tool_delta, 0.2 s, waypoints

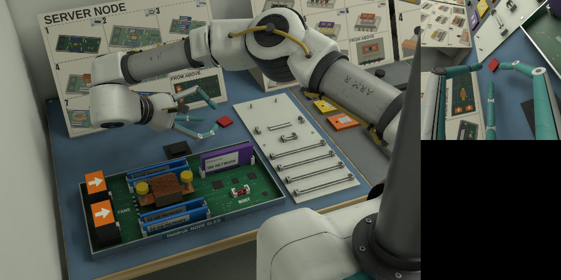R -18 691 862, 66 53 54, -37 85 -38, 41, tips 0 -27 200, 23 13 199, -23 14 199. Camera 1575, -1 66 75, 100 2 0

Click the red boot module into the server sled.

R501501509504501507501t500499500i500500500m500500500
